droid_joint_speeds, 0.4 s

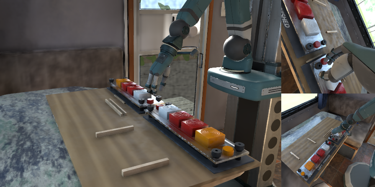R joints -6 6 133 8 -21, 484 47 405, -2 -22 -98, 92 38 -11, 30, tips 15 24 124, 24 69 125, 7 70 125. Torso joints 488. Base. Camera 941 862 681, -41 -86 -30, -90 43 0

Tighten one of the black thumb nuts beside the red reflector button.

[-0.09, 0.11, -0.26, 0.55, -1.87, 0.67, 0.000, 0.000, 0.000, 0.000, 0.000, 0.000, 0.000, 0.000, 0.000, 0.000, 0.000, 0.000, 0.000]
